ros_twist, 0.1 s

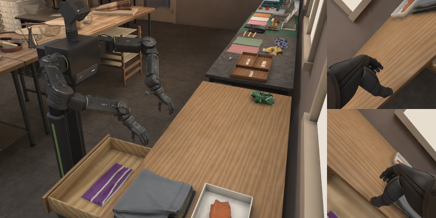R 569 -183 955, 0 0 -100, 100 9 0, 55, tips 13 5 104, 18 73 106, 3 73 105, -11 73 102, -23 75 92. L 561 146 955, 0 0 -100, -100 5 0, 55, tips 13 -6 105, 18 -73 106, 3 -73 105, -10 -73 102, -23 -75 92. Base. Camera 1176 -1239 1836, -36 79 -49, 91 42 1

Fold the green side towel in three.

right_twist: {linear: {x: 0.000, y: 0.000, z: 0.000}, angular: {x: 0.00, y: 0.00, z: 0.00}}
right_gripper: {position: 0.055}
right_thumb: {thumb_x: 0.000, thumb_y: 0.000, thumb_z: 0.000}
right_index: {index_x: 0.000, index_y: 0.000, index_z: 0.000}
right_middle: {middle_x: 0.000, middle_y: 0.000, middle_z: 0.000}
right_ring: {ring_x: 0.000, ring_y: 0.000, ring_z: 0.000}
right_little: {little_x: 0.000, little_y: 0.000, little_z: 0.000}
left_twist: {linear: {x: 0.000, y: 0.000, z: 0.000}, angular: {x: 0.00, y: 0.00, z: 0.00}}
left_gripper: {position: 0.055}
left_thumb: {thumb_x: 0.000, thumb_y: 0.000, thumb_z: 0.000}
left_index: {index_x: 0.000, index_y: 0.000, index_z: 0.000}
left_middle: {middle_x: 0.000, middle_y: 0.000, middle_z: 0.000}
left_ring: {ring_x: 0.000, ring_y: 0.000, ring_z: 0.000}
left_little: {little_x: 0.000, little_y: 0.000, little_z: 0.000}
cmd_vel: {linear: {x: 0.156, y: 0.262}, angular: {z: -0.01}}
